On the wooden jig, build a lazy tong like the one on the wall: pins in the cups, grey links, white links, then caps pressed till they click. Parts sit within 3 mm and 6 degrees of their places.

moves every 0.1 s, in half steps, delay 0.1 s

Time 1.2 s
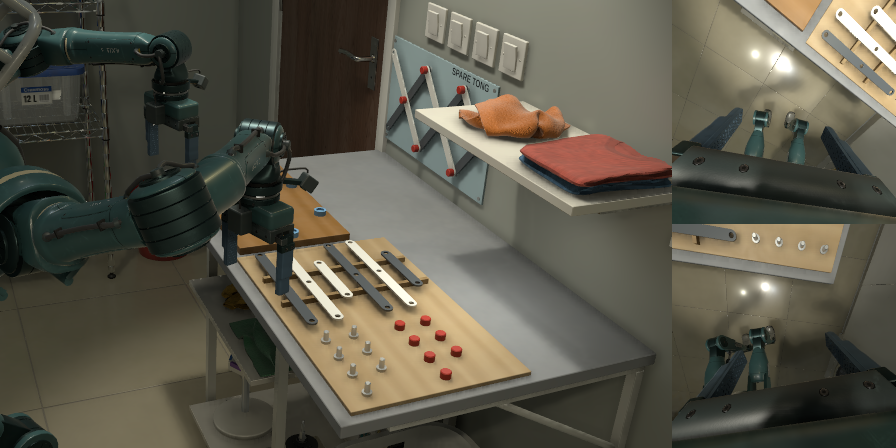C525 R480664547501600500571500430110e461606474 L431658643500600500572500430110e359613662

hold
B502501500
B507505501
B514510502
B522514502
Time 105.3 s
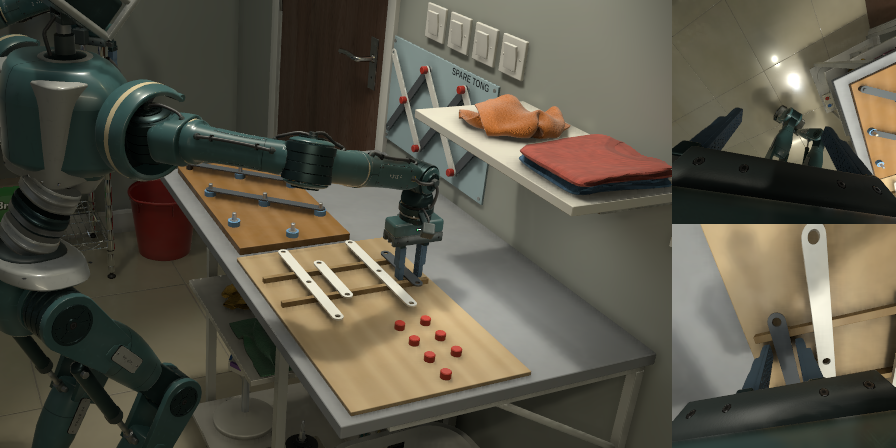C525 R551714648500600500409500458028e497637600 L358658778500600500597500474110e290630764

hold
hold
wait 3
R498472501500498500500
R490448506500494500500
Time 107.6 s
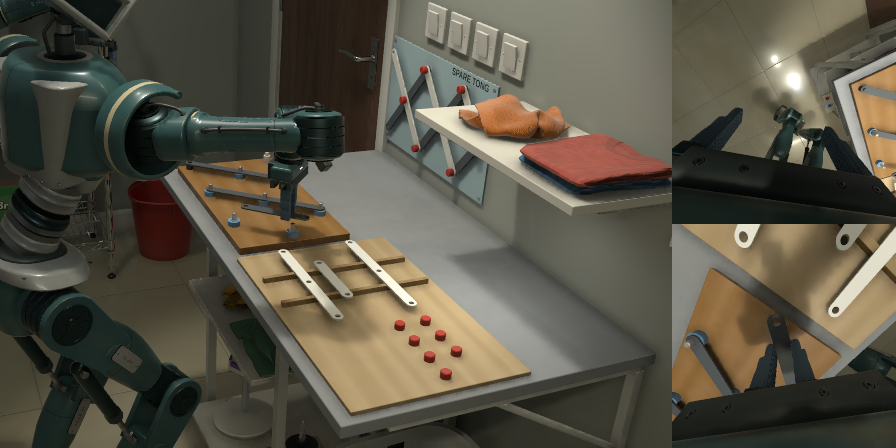C525 R485702689501600500472500404021e501629617 L358658778500600500597500474110e290630764

R487512509
hold
R500500500
hold
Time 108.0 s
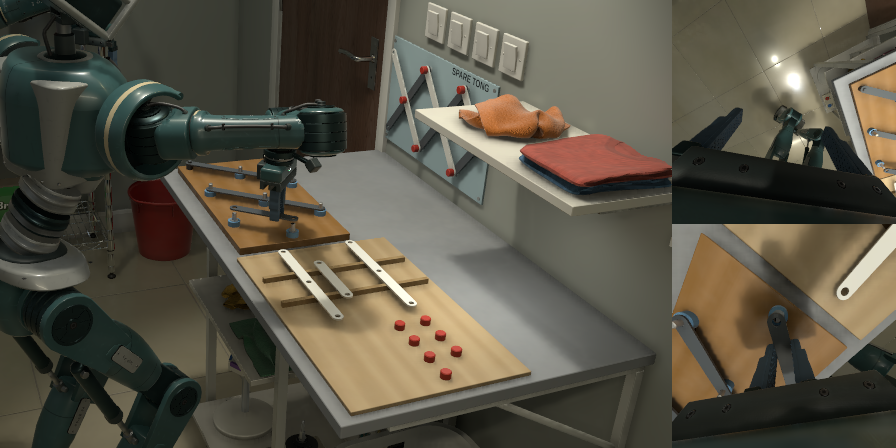C525 R481705691500600500473500404021e502630622 L358658778500600500597500474110e290630764

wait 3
R500502500
R500506500
R500508500
R500506500
R502506500500498498500
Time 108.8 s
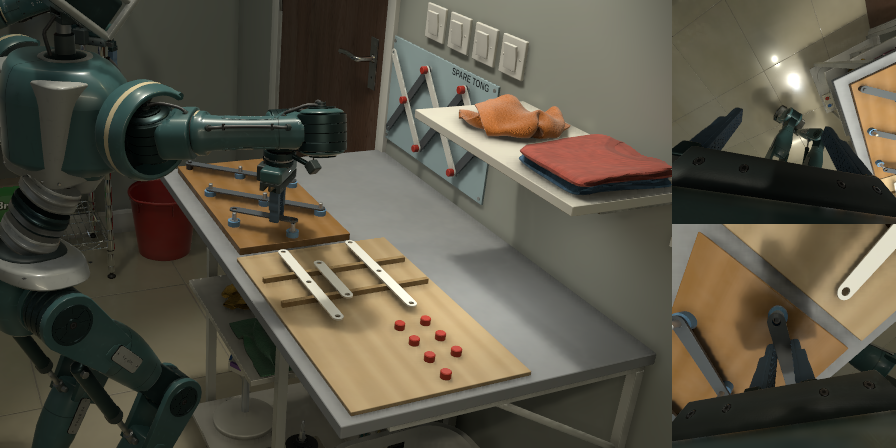C525 R481706691500600500473500404021e502630622 L358658778500600500597500474110e290630764

R502506500
R500506500500500500500
R498506500
R500508500
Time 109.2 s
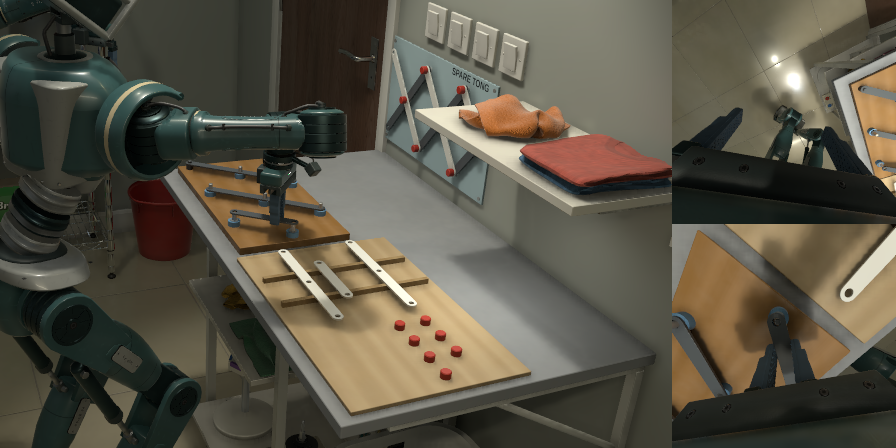C525 R481707691501600500474501404021e502631622 L358658779500600500597500474110e290630764

R500508500
R500510500
R500510500
R500510500
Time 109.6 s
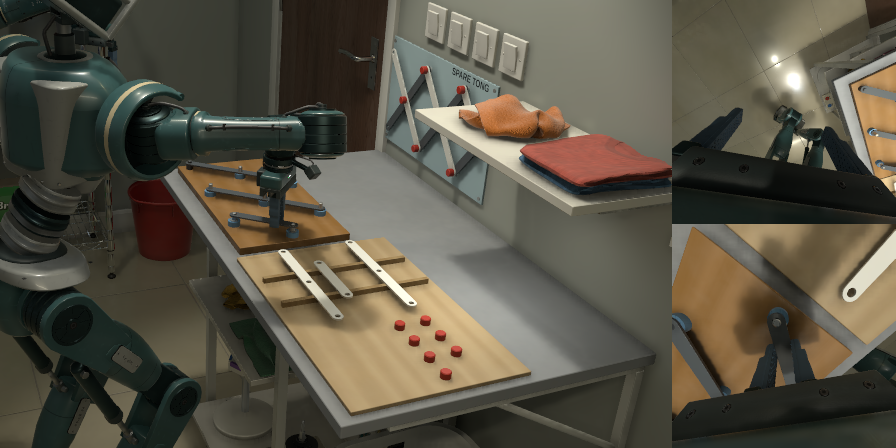C525 R481709691501600500474501404021e502632622 L358658778500600500597500474110e290630764

R500510500
R500508500
hold
hold
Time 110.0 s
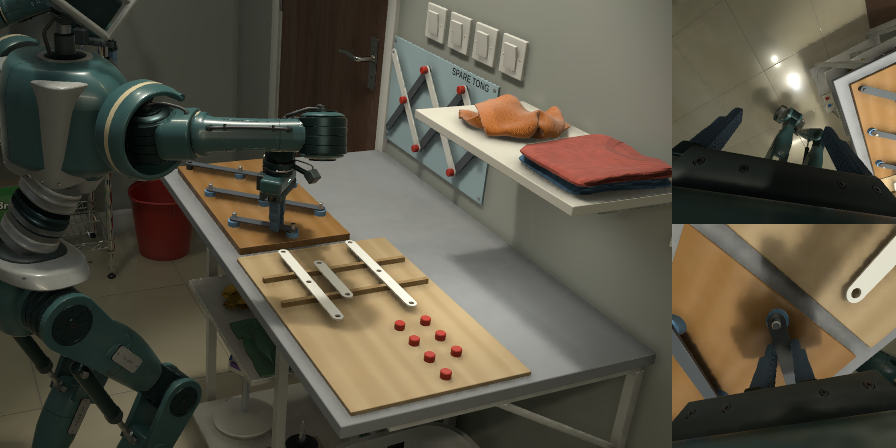C525 R481711691501600500474501404021e502632623 L358658778500600500597500474110e290630764

hold
R500500500500500500511
hold
hold
hold
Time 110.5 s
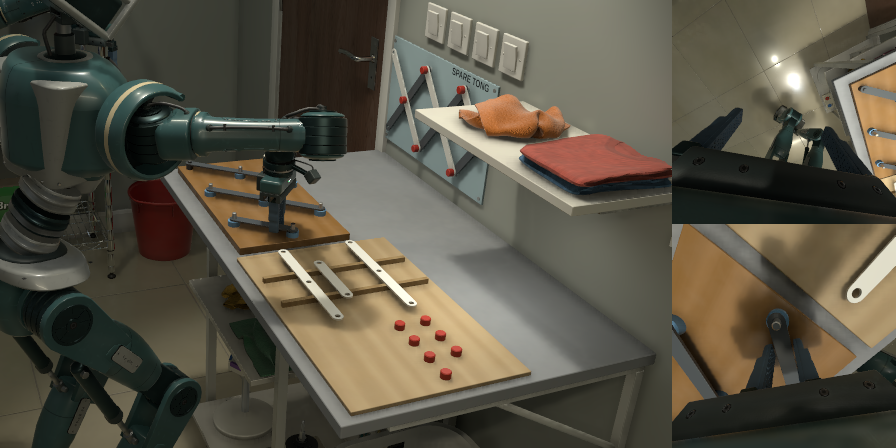C525 R481711691501600500474501404031e502632623 L358658778500600500597500474110e290630764

hold
hold
R500480498500498500505
R501460496500494500500e497480487
R509458490500480500500
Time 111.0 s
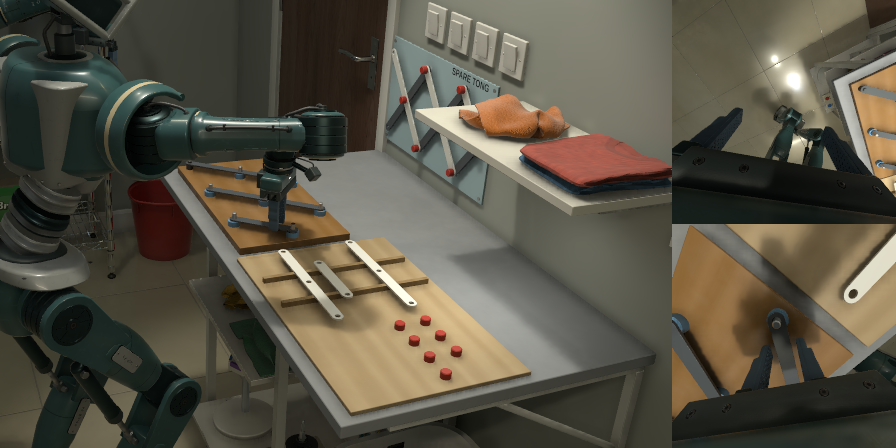C525 R481708691501600500475501403037e502632622 L358658779500600500597500474110e290630764

R517470481500468500500
R521482474500464500500
R522488470500464502500
R524492471500464502500
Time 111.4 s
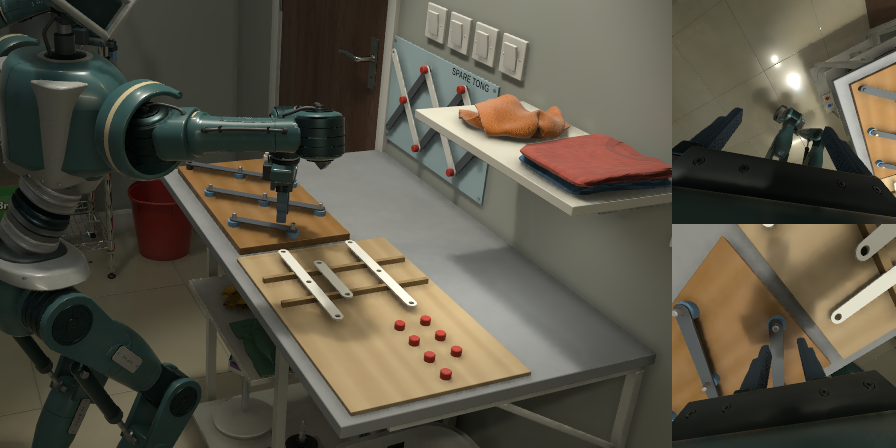C525 R485702686501600500498500400037e501630616 L358658778500600500597500474110e290630764

R526494471500464500500
R526498469500464500500
R524500469500464500500
R524500469500464500500
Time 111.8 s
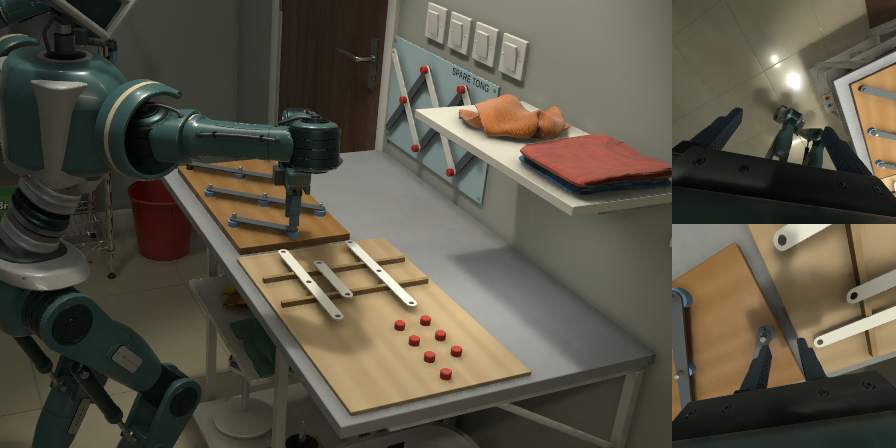C525 R490701680500600500526500403037e499632607 L358658778500600500597500474110e290630764

R525500467500462500500
R525500467500462500500
R522500468500464500500
R520500468500464500500
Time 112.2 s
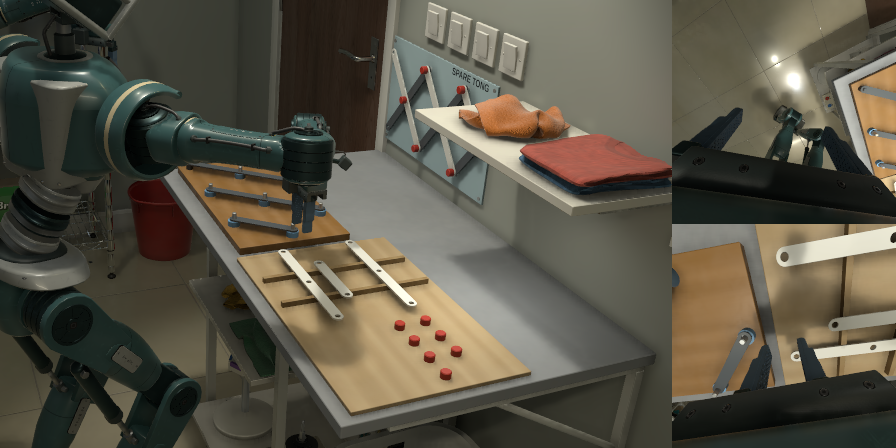C525 R496701672500600500552500415037e496634599 L358658778500600500597500474110e290630764

R521500466500464500500
R521500466500464500500
R519500465500464498500
R517500463500462498500
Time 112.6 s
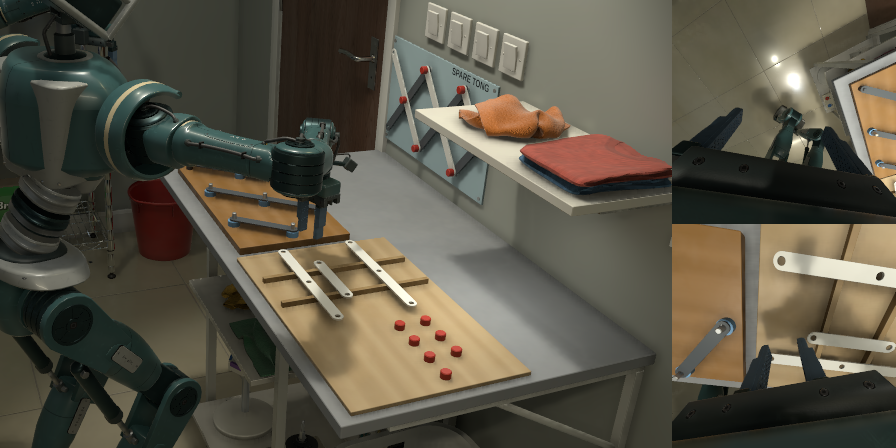C525 R500701665500600500573500432037e492637591 L358658778500600500597500474110e290630764

R515500463500462500500
R515500463500464500500
R513500462500464500500
R510500461498464500500
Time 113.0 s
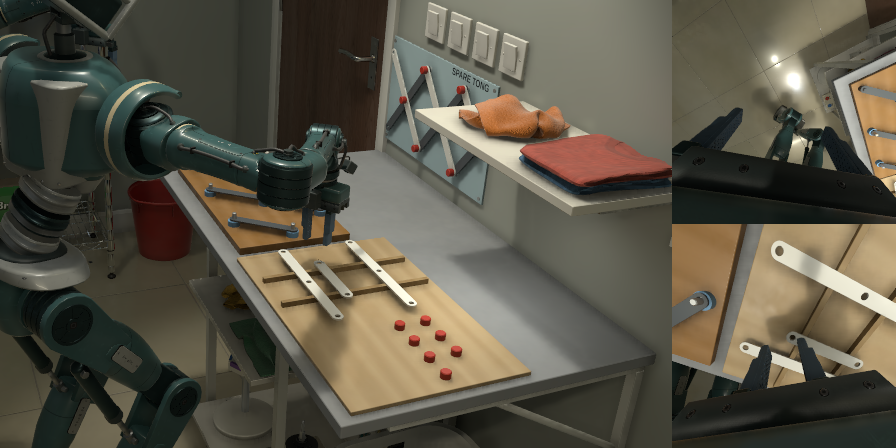C525 R504701656500600501590500455037e487639584 L358658779500600500597500474110e290630764

R507500463498464500500
R505500462500462500500
R504500460500462500500e468520470
R500500459500464500500e468522470
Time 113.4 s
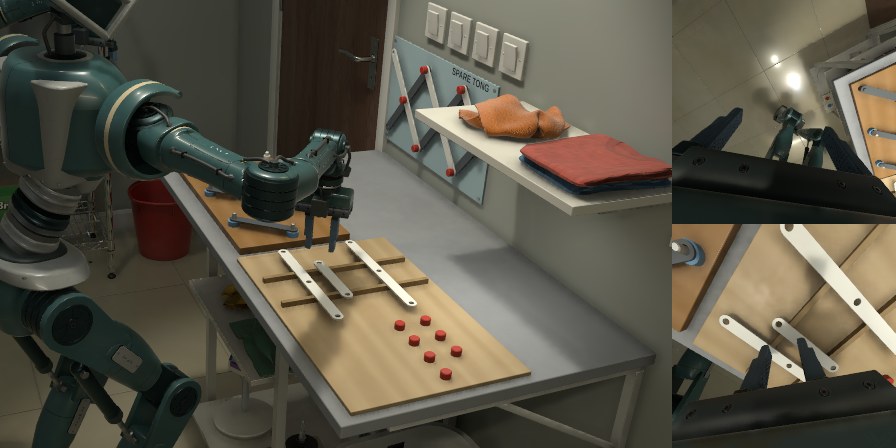C525 R506701647500600500598500483037e482642577 L358658779500600500597500474110e290630764

R499500463500464500500e468518470
R497502460500462500500e467518473
R495500460500464500500e465516473
R495502462500464498500e465514475
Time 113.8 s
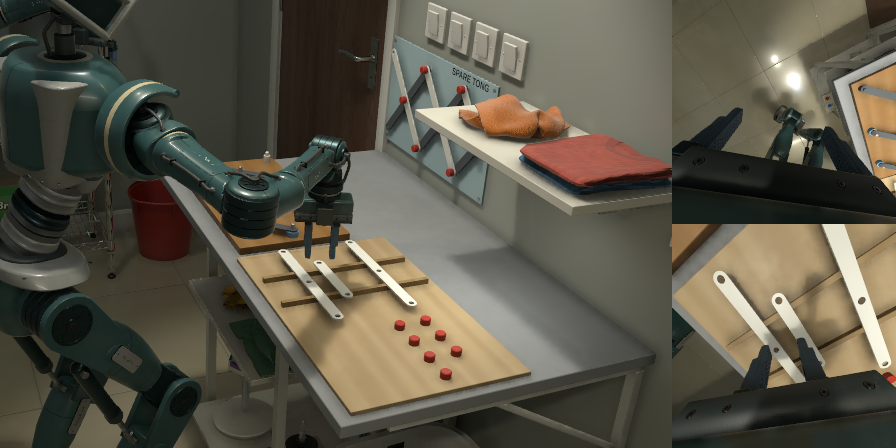C525 R505701638500600500599500511037e475646571 L358658779500600500597500474110e290630764

R495504462499464498500e464518477
R495506462500466500500e466512479
R496512464500468500500e467510482
R499522471500480500500
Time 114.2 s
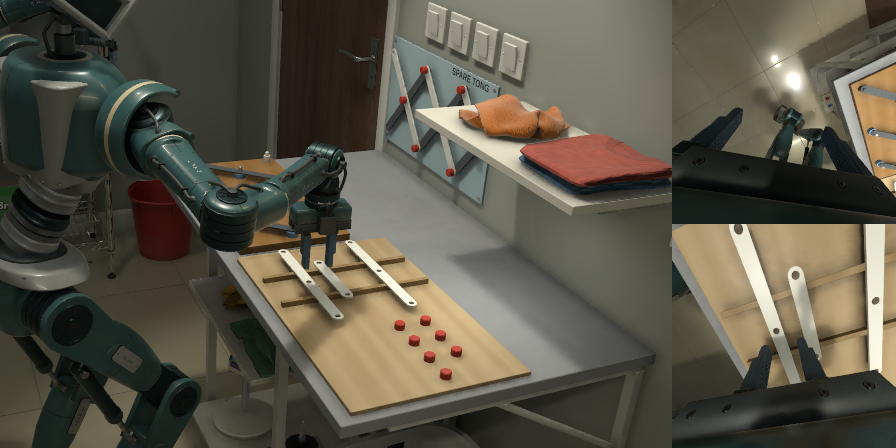C525 R504702630500600500593500537037e467650565 L358658778500600500597500474110e290630764

R498528483
R498520491
hold
R500500500
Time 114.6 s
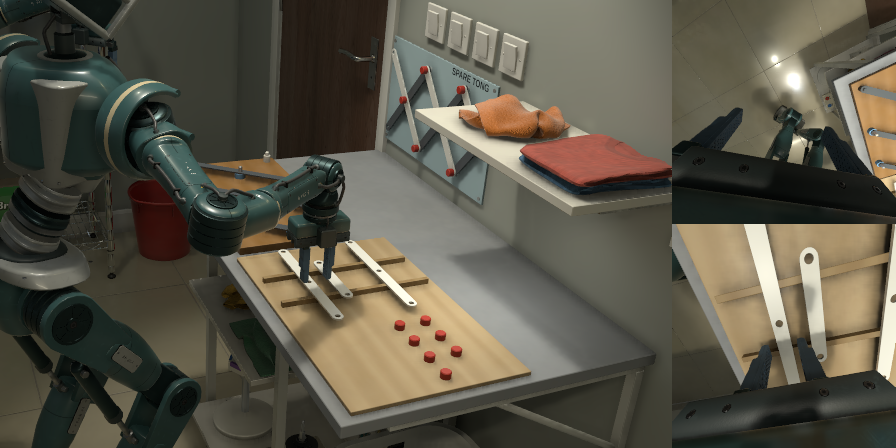C525 R504707626501600500591499542037e463651563 L358658778500600500597500474110e290630764

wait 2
R500516498
R501530496
R500534498
R500528500
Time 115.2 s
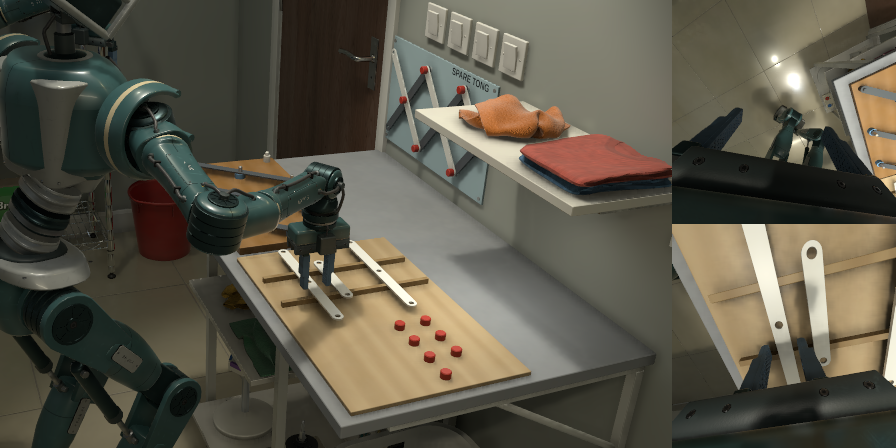C525 R504711626500600500591500542037e463650563 L358658778500600500597500474110e290630764

R500514500
hold
hold
R500500500500502500463
hold
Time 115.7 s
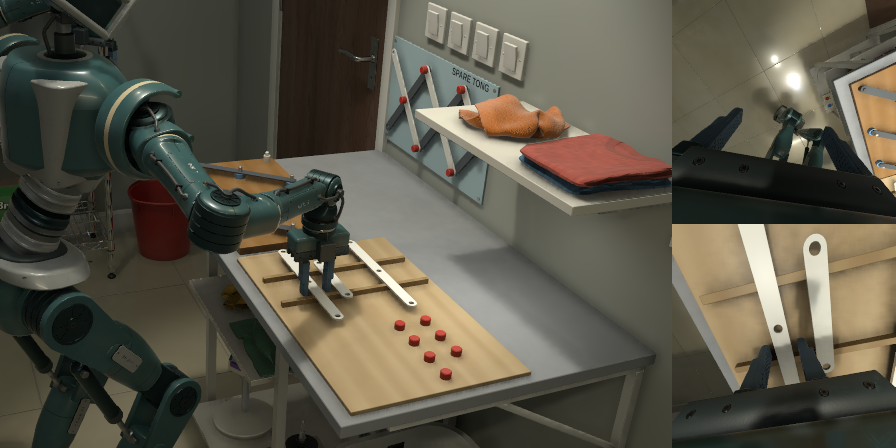C525 R504714626501600500591499542037e463650563 L358658778500600500597500474110e290630764

hold
hold
hold
hold
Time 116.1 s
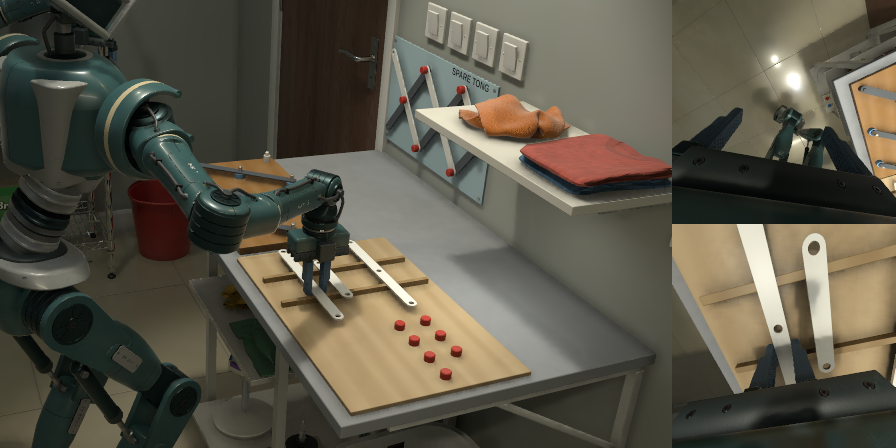C525 R504714626501600500591499541021e463650563 L358658778500600500597500474110e290630764

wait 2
R500474502e498506500
R502448509e503506503
R511444540500506500500e538490522
R519454573498512500500e573476545
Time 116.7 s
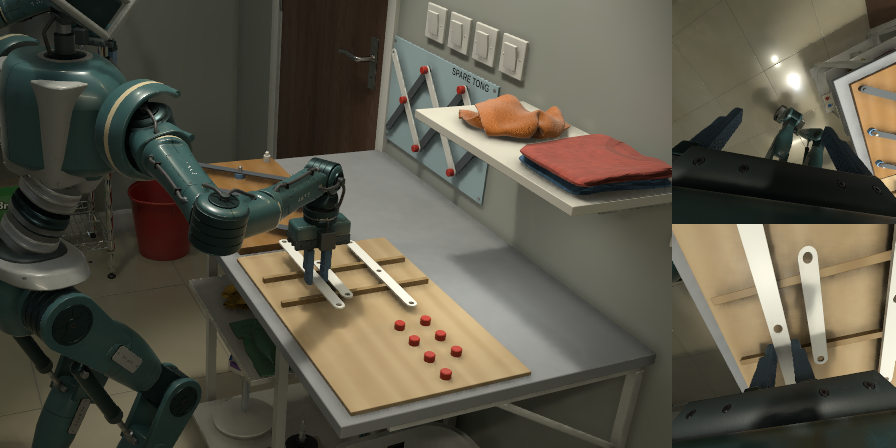C525 R504706628501600500591499540021e463651563 L358658778500600500597500474110e290630764

R521474592498514501500
R517490599500518500500
R506498602502518500500
R494500601502518500500
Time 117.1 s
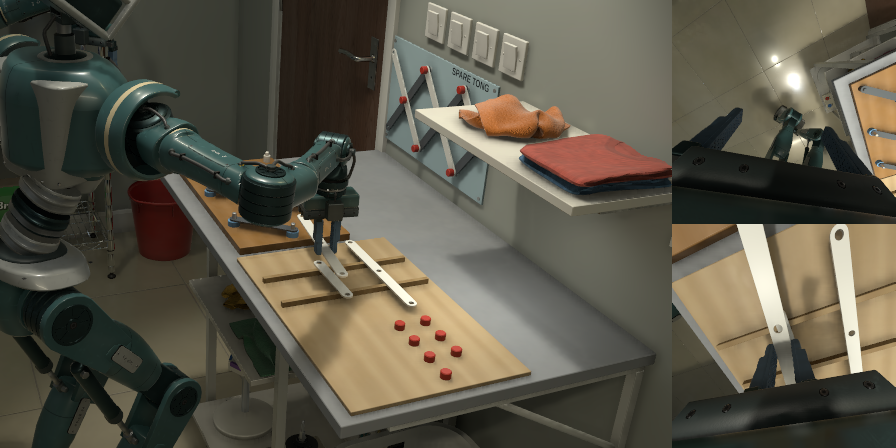C525 R508702649501600499596500529021e481643576 L358658778500600500597500474110e290630764

R483500601500518500500
R476500599500518500500
R468500597502518500500e542466589
R465500594502518500500e535468593
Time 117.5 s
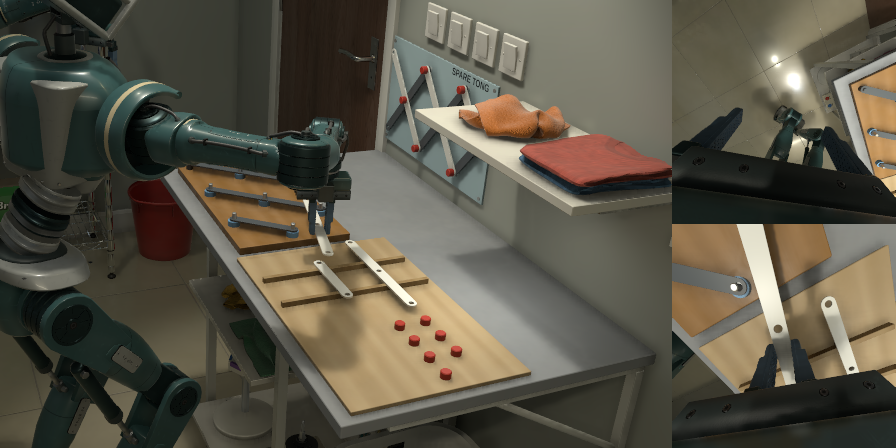C525 R504702671500600499599500515021e494635596 L358658779500600500597500474110e290630764

R461498593500520498500e528472595
R455498592500520500500e521480598
R453498591502518500500e514484596
R451500589502518500500e507488598
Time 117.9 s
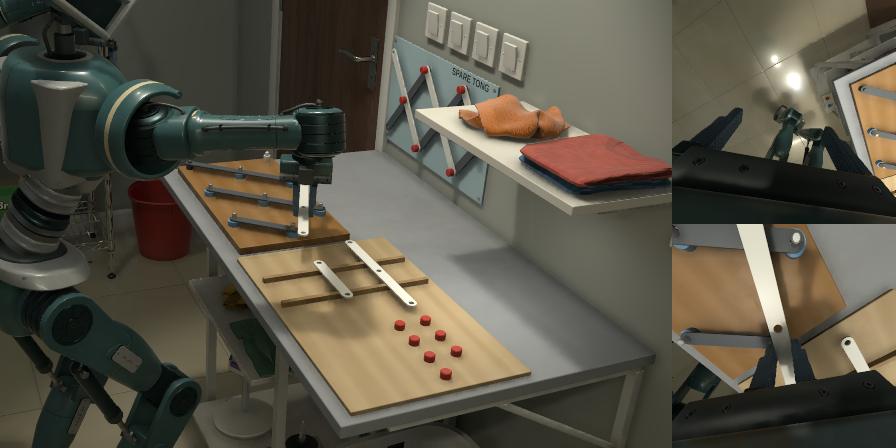C525 R494701692500600499600500501021e501629617 L358658779500600500597500474110e290630764

R449500589500518500500e500490599
R448500588500518500500e494494599
R446500588502518500500e487496594
R444500587502518500500e478494598
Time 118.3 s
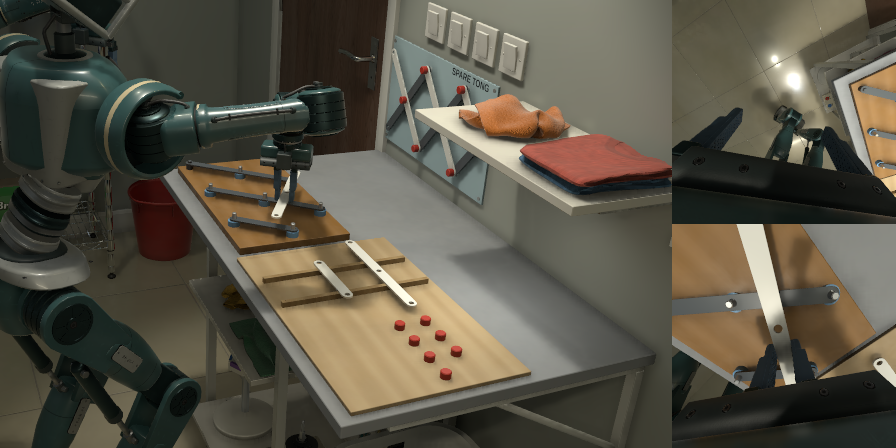C525 R482702712500600499599500487021e501627640 L358658779500600500597500474110e290630764

R444498585500518498500
R446498588500518498500
R444500587502518500500
R446500588502518500500
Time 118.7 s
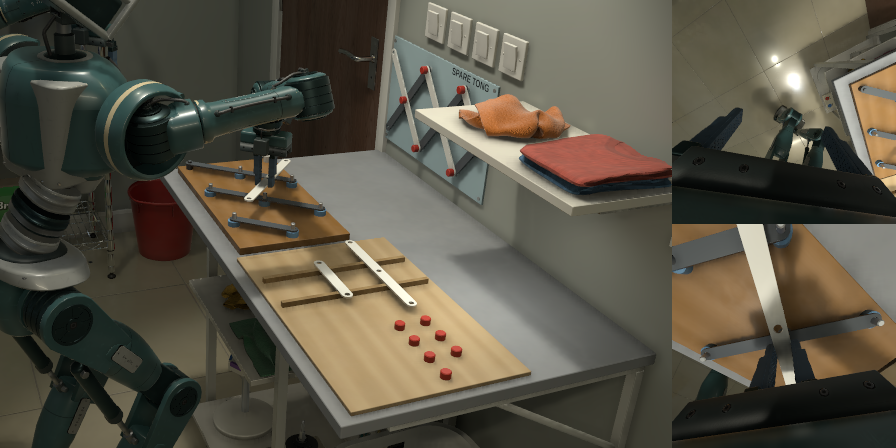C525 R469702732500600499596499473021e495626661 L358658779500600500597500474110e290630764

R446500588502518500500e448506584
R446500586502516499500e441504582
R447502584502514499500
R450506576500510500500
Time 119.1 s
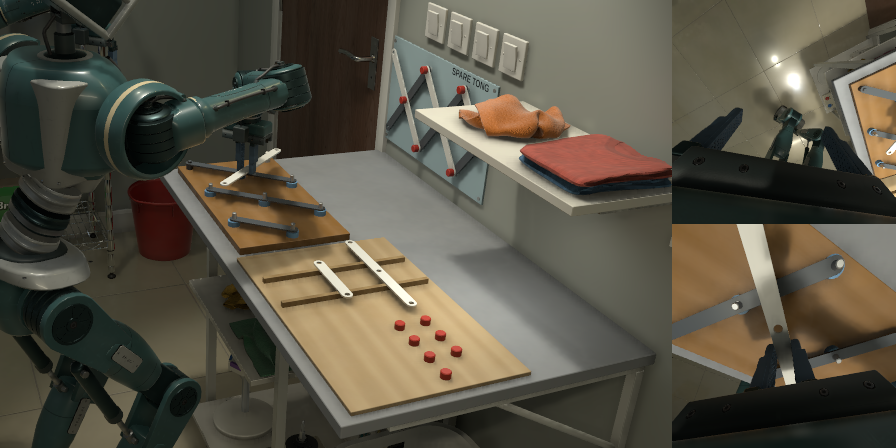C525 R457702751500600500592499460021e483628680 L358658778500600500597500474110e290630764

R466510555
R480516532
R493512513
R499504504
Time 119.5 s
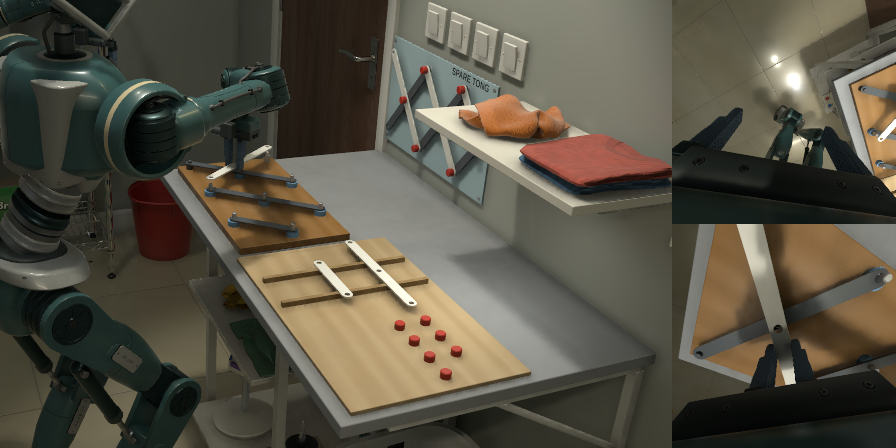C525 R450704761500600499590500457021e472633691 L358658779500600500597500474110e290630764

hold
hold
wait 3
R500502500502502500500
R500506500
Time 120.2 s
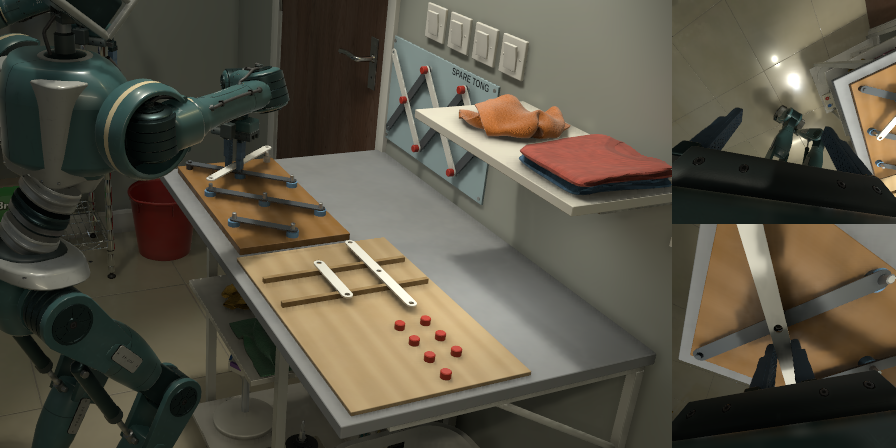C525 R450705762500600500590500457021e471633692 L358658779500600500597500474110e290630764

R500508502
R500506502
R500504500
R500504500
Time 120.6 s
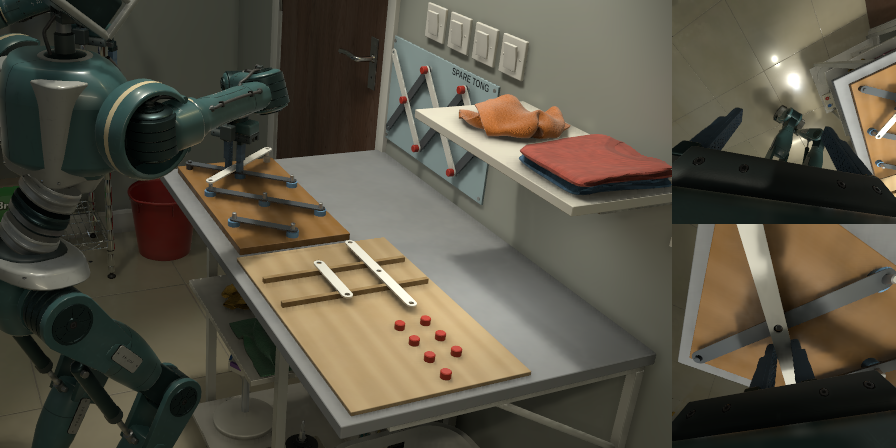C525 R450706762500600500590500457021e472634692 L358658779500600500597500474110e290630764

R500506500
R500506500
R500508500
R500510500
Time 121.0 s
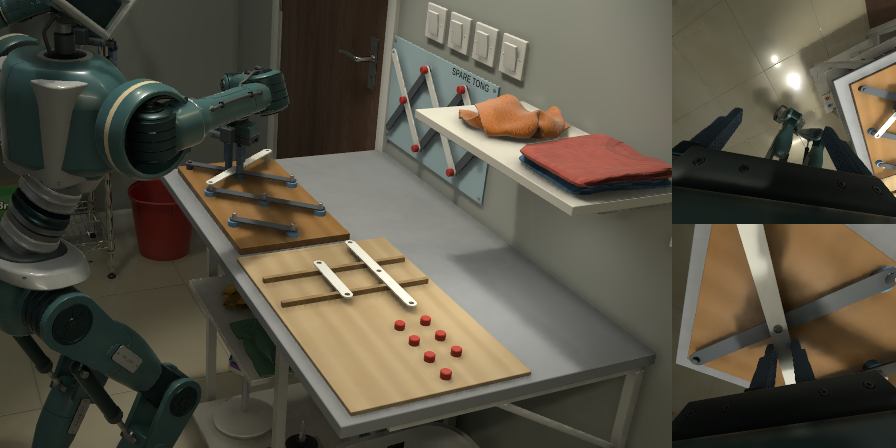C525 R450707762500600500590500457021e472635692 L358658779500600500597500474110e290630764

R500510500
R500512500
R500512500
R500506500
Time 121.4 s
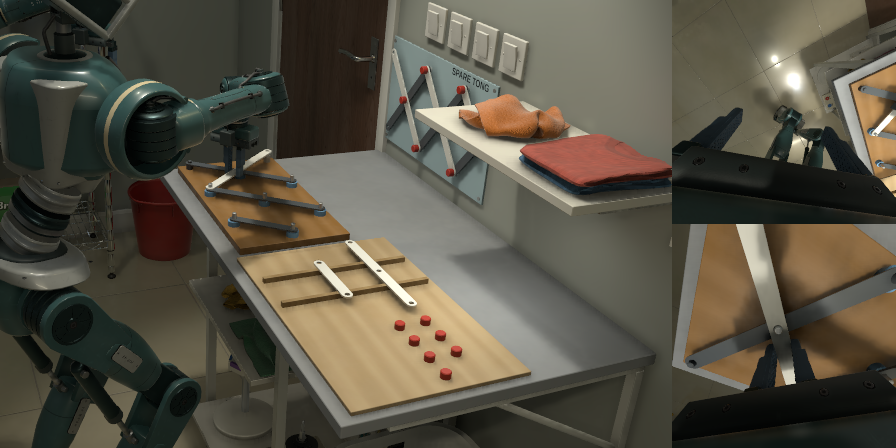C525 R450709762500600501590500457021e472636692 L358658778500600500597500474110e290630764

hold
hold
R500500500502500499511
hold
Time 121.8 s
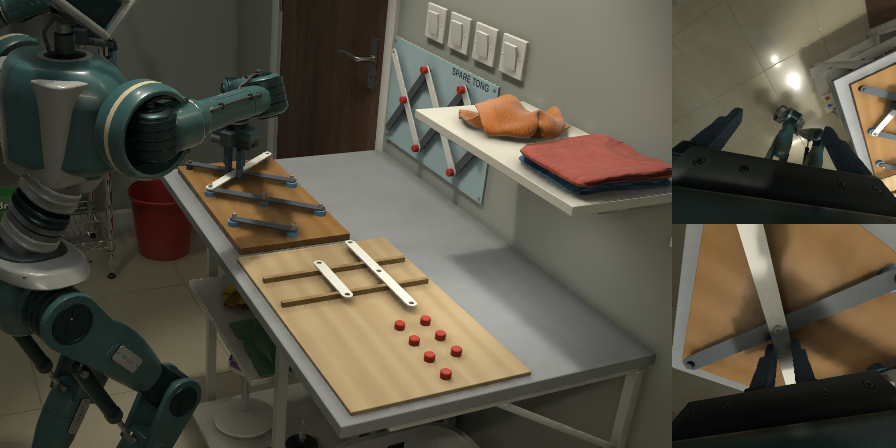C525 R450710762500600500590500457021e471637692 L358658778500600500597500474110e290630764

hold
hold
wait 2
R503476497500502500505e503478497
R509452488500500500500
